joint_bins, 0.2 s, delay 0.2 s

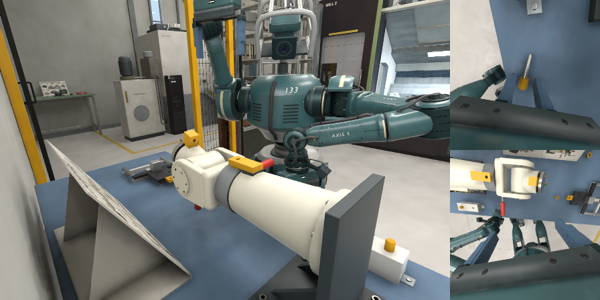R joints 156 2 -132 58 -19 105 -141, 414 -48 463, 0 0 -100, 0 -100 0, 110. L joints 93 43 -107 127 77 -83 137, 356 161 26, 9 11 -99, 78 -63 0, 32. Torso joints 281. Base. Camera 969 290 417, -81 -49 -32, -50 86 -4

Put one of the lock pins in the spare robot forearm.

128 128 128 128 128 128 128 255 128 106 120 131 115 105 154 75 128 128 128 128
